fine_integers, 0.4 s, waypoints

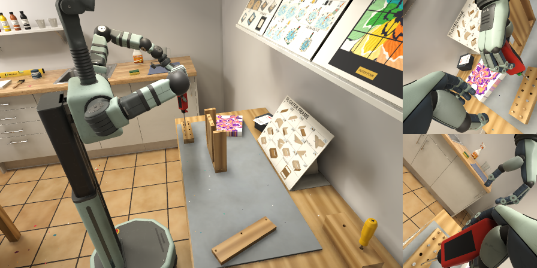R 475 159 252, 1 13 -99, 27 96 13, 25, tips -17 18 97, 18 51 103, 6 61 105, -12 61 102. L 496 269 310, 0 0 -100, -82 58 1, 36, tips 13 -15 104, 17 -63 106, 4 -63 105, -11 -63 102. Base. Camera 107 -1084 816, 31 79 -53, 92 -40 -7
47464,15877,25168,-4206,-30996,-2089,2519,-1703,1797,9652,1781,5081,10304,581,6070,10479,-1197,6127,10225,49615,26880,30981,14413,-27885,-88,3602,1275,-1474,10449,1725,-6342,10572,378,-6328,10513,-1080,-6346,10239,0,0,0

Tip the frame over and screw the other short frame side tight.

47339,15865,24072,-4235,-31034,-2088,1023,717,6385,7930,1708,3080,9299,406,4373,9789,-1011,5287,10011,49501,26983,30986,14414,-27881,-63,3592,1263,-1505,10445,1720,-6323,10573,382,-6262,10511,-1077,-6283,10242,-4,2,6
